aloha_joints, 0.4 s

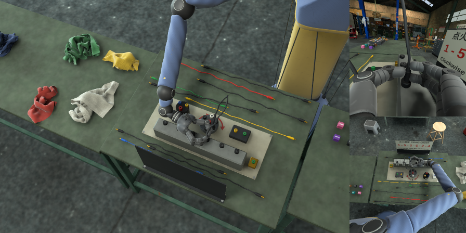R joints 32 67 -62 72 -14 65 131, 739 -512 1002, 36 92 -14, 93 -35 5, 7, tips 0 -16 158, 15 13 159, -15 14 160. Torso joints 931. Base. Camera 1452 -347 2623, -43 -20 -88, -25 96 -9
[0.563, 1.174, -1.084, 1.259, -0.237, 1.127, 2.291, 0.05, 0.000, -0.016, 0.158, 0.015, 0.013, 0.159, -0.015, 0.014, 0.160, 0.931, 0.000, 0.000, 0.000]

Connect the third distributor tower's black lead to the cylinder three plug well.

[0.559, 1.182, -1.079, 1.255, -0.241, 1.140, 2.292, 0.13, 0.000, -0.022, 0.159, 0.015, 0.020, 0.160, -0.015, 0.019, 0.161, 0.931, 0.000, 0.000, 0.000]
